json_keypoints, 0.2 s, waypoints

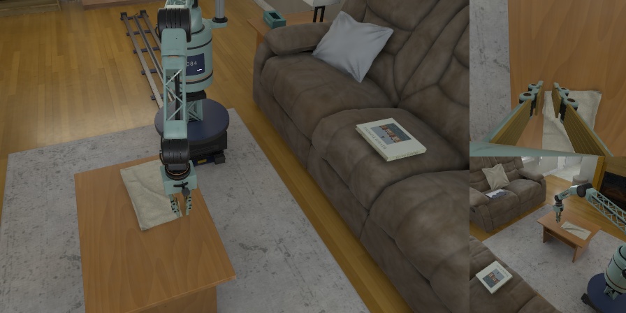R 981 -312 541, -9 0 -100, -5 -100 0, 22. Base. Camera 1946 -478 1688, -69 28 -67, 36 93 1
{"arm": {"points": [992.0, -312.3, 660.5, 982.0, -290.9, 541.0, 979.7, -333.1, 541.1]}, "base": [0.0, 0.0, 0.000]}

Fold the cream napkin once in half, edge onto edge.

{"arm": {"points": [993.7, -303.3, 659.8, 984.5, -287.4, 539.4, 982.1, -329.6, 541.4]}}
